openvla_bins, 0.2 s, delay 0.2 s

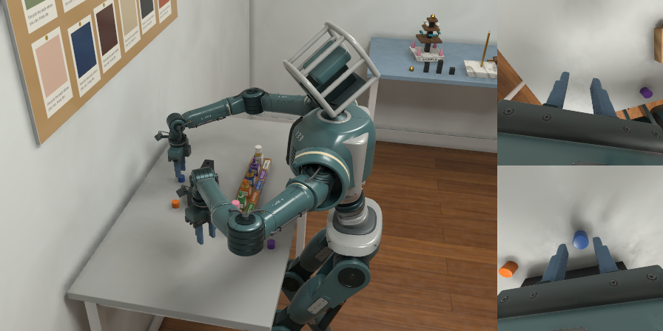R -262 21 2128, 1 84 54, 22 -53 82, 41. L -127 214 1664, 1 84 54, 74 -36 57, 35. Base. Camera 1208, 0 -84 -54

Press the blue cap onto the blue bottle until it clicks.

128 135 134 128 128 128 94 128 128 128 128 128 128 81 128 128 128
